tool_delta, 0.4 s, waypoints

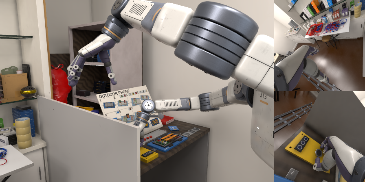R -7 478 975, 0 100 0, -68 0 -73, 23, tips 17 20 107, 17 73 107, 6 44 74, -10 40 64, -21 39 59. L -128 86 623, 0 100 0, 100 0 1, 96, tips 15 12 123, 21 -106 124, 4 -106 125, -13 -107 122, -28 -104 102. Base. Camera 1311, 0 18 98, 100 1 0

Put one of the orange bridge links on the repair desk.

R500500486500500500501t500500500i500500500m500500500r500500502l500500500 L500500500 B500500500
